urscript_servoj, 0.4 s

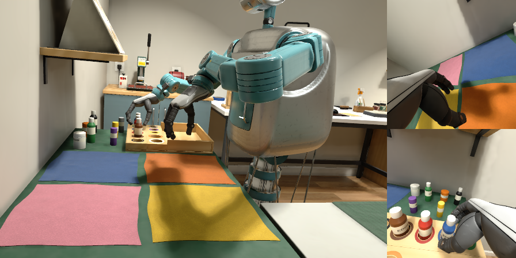R joints 27 51 -36 121 25 -62 81, 498 -211 864, 16 45 -88, 94 -34 0, 48, tips 15 16 125, 22 78 125, 4 78 125. L joints 79 45 -85 139 43 -115 119, 402 203 930, 0 0 -100, -82 -57 0, 60, tips 15 -10 124, 21 -85 125, 4 -84 125. Torso joints 287. Base. Camera 570 1006 1131, -24 -94 -22, -97 23 9
servoj([0.4676, 0.8866, -0.6301, 2.1201, 0.4414, -1.0877, 1.4186]) # right
rq_move(128) # right
set_thumb([0.015, 0.016, 0.125]) # right
set_index([0.022, 0.078, 0.125]) # right
set_middle([0.004, 0.078, 0.125]) # right
servoj([1.3778, 0.7888, -1.4820, 2.4241, 0.7440, -2.0125, 2.0735]) # left
rq_move(96) # left
set_thumb([0.015, -0.010, 0.124]) # left
set_index([0.021, -0.085, 0.125]) # left
set_middle([0.004, -0.084, 0.125]) # left
set_torso([0.287])
set_base([0.000, 0.000, 0.0000])

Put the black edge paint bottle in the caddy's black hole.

servoj([0.4877, 0.9264, -0.5990, 2.1657, 0.5005, -1.1248, 1.4174]) # right
rq_move(125) # right
set_thumb([0.016, 0.015, 0.125]) # right
set_middle([0.004, 0.079, 0.125]) # right
